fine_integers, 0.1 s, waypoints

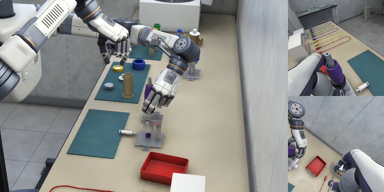R 471 -224 375, 0 0 -100, 100 0 0, 15, tips 15 26 124, 15 68 125, 6 44 74, -10 40 66, -22 39 59. L 552 -48 143, -41 4 -91, 13 99 -1, 47, tips 14 -16 124, 24 -78 125, 6 -78 125, -10 -40 66, -21 -39 59. Camera 713 -1379 897, -12 87 -47, 99 15 2
47109,-22359,37473,-22219,-22209,3,1523,1475,2568,12422,1546,6815,12507,613,4367,7405,-967,3996,6632,-2157,3878,5938,55182,-4826,14317,-1834,-27143,-244,4697,1450,-1576,12434,2368,-7767,12514,581,-7779,12495,-997,-4034,6615,-2143,-3931,5949

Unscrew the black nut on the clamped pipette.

47082,-22288,37488,-22215,-22212,-4,1521,1507,2493,12452,1522,6850,12509,603,4367,7345,-976,3948,6615,-2128,3883,5984,55171,-4705,14277,-2938,-27059,-523,4751,1453,-1531,12430,2327,-7737,12569,627,-7864,12484,-1006,-4057,6567,-2076,-3934,5962
